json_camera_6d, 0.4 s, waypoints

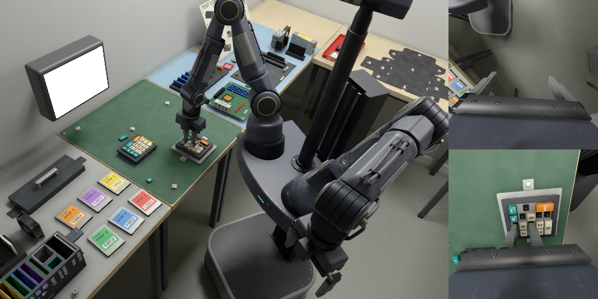R -138 -44 1422, -11 69 71, 84 44 -30, 24. L 174 250 763, -11 69 71, 42 68 -60, 110. Base. Camera 1054, 11 -69 -71
{"right": {"position": [-0.138, -0.044, 1.422], "rotation": [0.527, -0.569, 0.631, 0.843, 0.444, -0.303], "gripper": 0.024}, "left": {"position": [0.174, 0.250, 0.763], "rotation": [0.900, -0.234, 0.369, 0.422, 0.683, -0.596], "gripper": 0.110}, "base": [0.000, 0.000, 0.000]}

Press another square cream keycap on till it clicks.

{"right": {"position": [-0.139, -0.035, 1.429], "rotation": [0.526, -0.565, 0.635, 0.842, 0.448, -0.300], "gripper": 0.007}, "left": {"position": [0.174, 0.250, 0.763], "rotation": [0.900, -0.234, 0.369, 0.422, 0.683, -0.596], "gripper": 0.110}, "base": [0.000, 0.000, -0.001]}
